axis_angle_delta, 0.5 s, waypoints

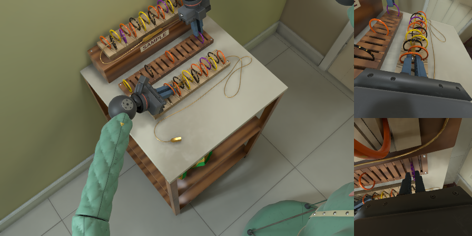R 888 -150 63, -26 1 -97, -5 -100 0, 11. L 783 82 35, -5 -90 -43, -100 5 0, 10. Camera 337 422 1017, 32 -26 -91, -67 -74 -2

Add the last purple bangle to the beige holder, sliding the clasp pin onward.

right position: 0.0 -0.1 -0.1; rotation: 0.98 0.21 -0.02 0.5; gripper: 0.0
left position: 0.0 0.0 0.0; gripper: 0.0
